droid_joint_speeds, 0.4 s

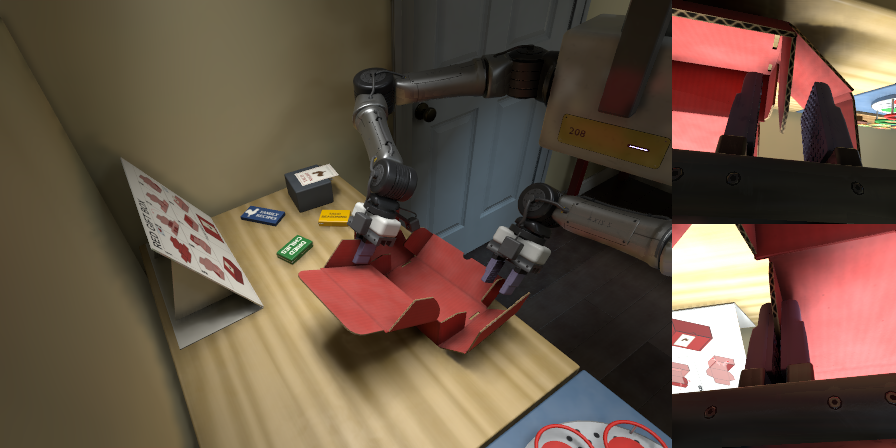R joints 89 44 -99 100 56 -66 71, 631 -231 116, 55 -4 -83, 9 100 1, 2. L joints 86 17 -107 119 40 -85 106, 466 -7 73, 61 -5 -79, 9 100 0, 32. Torso joints 397. Base. Camera 1030 242 694, -47 -63 -62, -75 65 -10

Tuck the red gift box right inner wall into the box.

[0.00, 0.00, 0.00, 0.00, 0.00, 0.00, 0.00, 1.00, -0.06, -0.03, -0.06, -0.31, -0.06, 0.24, -0.13, 0.66, 0.001, 0.000, 0.000, 0.000]
